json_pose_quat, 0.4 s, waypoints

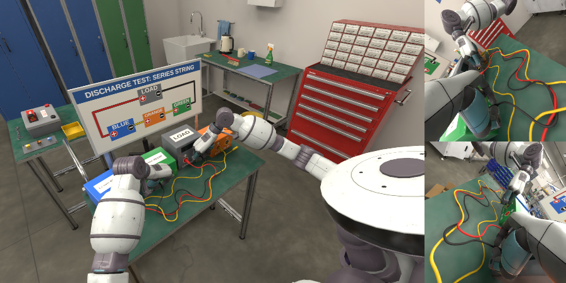R 836 -123 845, 26 -2 -97, 8 100 0, 0, tips 25 43 133, 27 70 136, 9 56 78. L 819 125 843, 27 2 -96, -8 100 0, 0, tips 25 -44 133, 28 -70 136, 9 -56 79. Base. Camera 207 376 1571, 58 -54 -61, -67 -74 1
{"right": {"position": [0.836, -0.123, 0.845], "rotation": [0.130, 0.040, 0.991, -0.005], "gripper": 0.000, "thumb": [0.025, 0.043, 0.133], "index": [0.027, 0.070, 0.136], "middle": [0.009, 0.056, 0.078]}, "left": {"position": [0.819, 0.125, 0.843], "rotation": [0.139, -0.039, 0.990, 0.004], "gripper": 0.000, "thumb": [0.025, -0.044, 0.133], "index": [0.028, -0.070, 0.136], "middle": [0.009, -0.056, 0.079]}, "base": [0.000, 0.000, 0.000]}

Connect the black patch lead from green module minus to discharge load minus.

{"right": {"position": [0.837, -0.123, 0.846], "rotation": [0.162, 0.039, 0.986, -0.005], "thumb": [0.025, 0.049, 0.132], "index": [0.028, 0.063, 0.132]}, "left": {"position": [0.820, 0.125, 0.844], "rotation": [0.154, -0.038, 0.987, 0.007], "thumb": [0.025, -0.053, 0.129], "index": [0.029, -0.060, 0.130]}}
